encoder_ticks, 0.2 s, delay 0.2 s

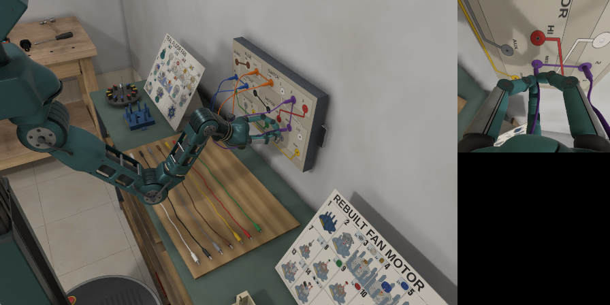R joints 14 35 114 17 -101 28, 680 -126 1118, 95 -28 -11, -4 -49 87, 0, tips 0 -4 151, 12 7 151, -6 3 154. Torso joints 624. Base. Camera 121 -834 1766, 38 67 -63, 88 -48 2
2209,2447,3344,2238,901,2364,0,0,-4,151,12,7,151,-6,3,154,624,0,0,2048

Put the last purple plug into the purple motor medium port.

2206,2461,3306,2235,922,2359,0,0,3,148,5,3,147,7,-5,146,624,0,0,2048
